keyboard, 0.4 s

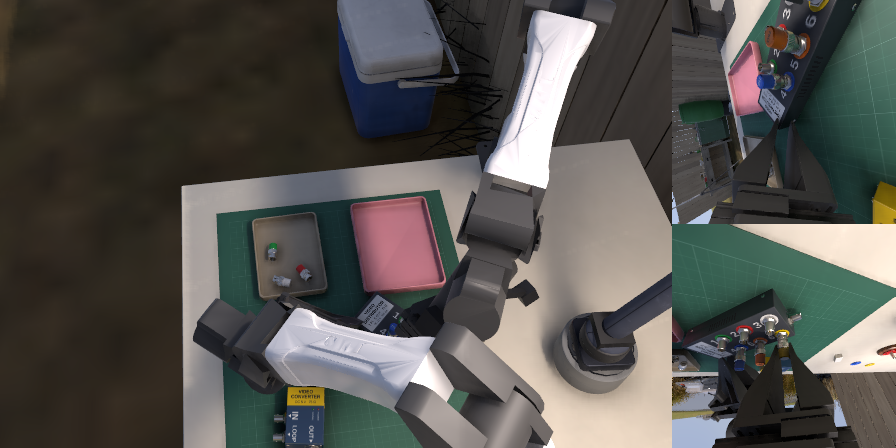R 126 840 362, -40 87 -30, 60 0 -80, 13. L 23 865 416, 35 64 68, -29 77 -57, 15. Camera 1719, 0 83 56, 100 0 0

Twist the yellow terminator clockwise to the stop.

R> e22 x2 L> x1
